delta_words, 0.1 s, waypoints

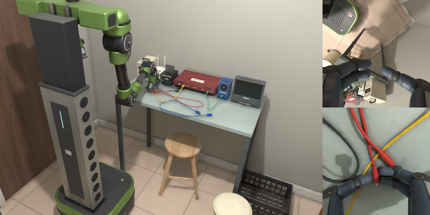R -40 1002 1823, -4 100 3, -60 0 -80, 13, tips 0 -16 129, 12 15 131, -12 14 131. L -550 803 1959, 30 95 6, -20 0 98, 18, tips 0 18 129, 12 -17 130, -12 -17 130. Base. Camera 1003, 1 53 85, 100 -2 0

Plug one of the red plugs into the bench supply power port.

R right 5 down 4 near 2 cw 1 open 1t500500501i500500500m500500500 L up 1 away 1 ccw 1t500500500i500500500m500500500 B500500500
